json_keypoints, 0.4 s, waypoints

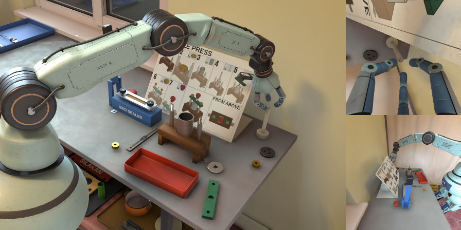R 691 -343 893, 36 -18 -91, 84 -37 40, 31, tips 0 -24 147, 20 12 146, -20 12 146. Base. Camera -400 -683 1586, 67 47 -58, 60 -80 5
{"arm": {"points": [647.6, -321.3, 1002.8, 669.4, -333.6, 882.7, 712.3, -352.4, 903.3], "thumb": [0.0, -23.8, 146.8], "index": [20.3, 11.6, 146.4], "middle": [-20.3, 12.0, 146.4]}, "base": [0.0, 0.0, 0.000]}

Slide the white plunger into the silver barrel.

{"arm": {"points": [649.3, -320.2, 967.0, 674.6, -334.5, 848.8, 708.5, -349.1, 864.7], "thumb": [0.0, -16.7, 146.8], "index": [16.3, 9.6, 146.4], "middle": [-15.9, 8.8, 146.5]}, "base": [0.1, 0.3, 0.000]}
